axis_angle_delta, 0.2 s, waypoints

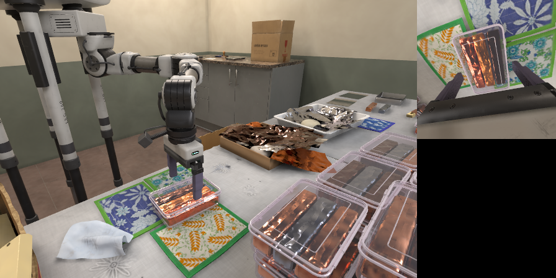R 622 -458 817, -1 0 -100, -62 78 1, 110. Camera 715 -956 1155, -5 91 -40, 100 5 -2

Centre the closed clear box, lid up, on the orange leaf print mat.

position: 0.0 0.0 -2.0; rotation: 0.78 -0.63 0.01 0.4
